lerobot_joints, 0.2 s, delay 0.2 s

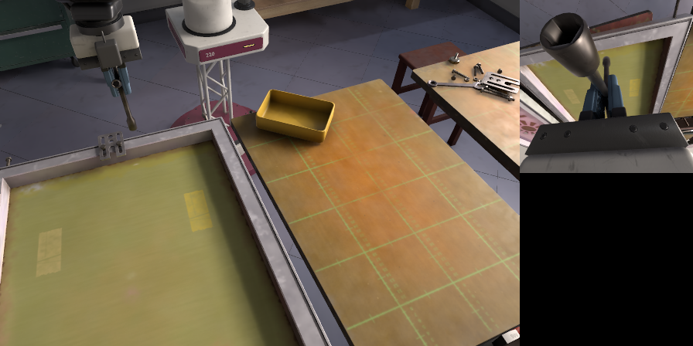R joints 25 18 16 79 2 61 157, 880 -397 171, 10 0 -100, 6 100 0, 9. Camera 1507 -394 602, -61 25 -75, 38 92 0
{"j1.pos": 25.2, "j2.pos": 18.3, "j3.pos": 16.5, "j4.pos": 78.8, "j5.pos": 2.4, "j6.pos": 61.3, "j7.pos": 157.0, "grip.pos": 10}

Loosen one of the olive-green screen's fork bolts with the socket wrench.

{"j1.pos": 28.3, "j2.pos": 15.1, "j3.pos": 19.0, "j4.pos": 82.8, "j5.pos": 7.4, "j6.pos": 50.4, "j7.pos": 150.4, "grip.pos": 0}
